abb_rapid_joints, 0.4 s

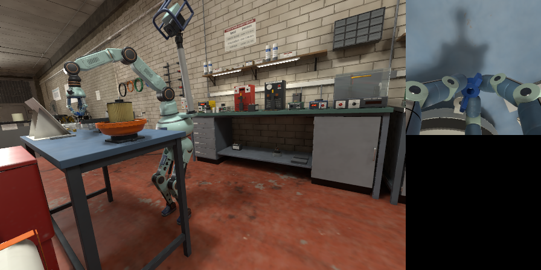R joints 9 32 76 1 63 52, 569 -89 1012, 2 0 -100, 48 -88 1, 16, tips 0 -17 147, 11 7 147, -15 9 147. Torso joints 272. Base. Camera 892 1106 1008, -77 -61 -18, -61 79 -7
MoveAbsJ [8.9,32.1,75.8,1.4,63.2,51.9], vmax, fine, tool0;
g_MoveTo 15.8;
Set_thumb [0.0,-16.5,146.6];
Set_index [11.4,7.2,146.6];
Set_middle [-15.4,8.6,146.8];
Set_torso [272.5];
Set_base [0.0,0.0,0.0];

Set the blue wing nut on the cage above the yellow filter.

MoveAbsJ [1.8,27.6,78.7,0.6,65.0,41.6], vmax, fine, tool0;
g_MoveTo 1.5;
Set_thumb [0.0,-14.6,146.0];
Set_index [9.4,7.1,145.5];
Set_middle [-10.5,5.5,144.6];
Set_base [-0.1,0.2,0.0];
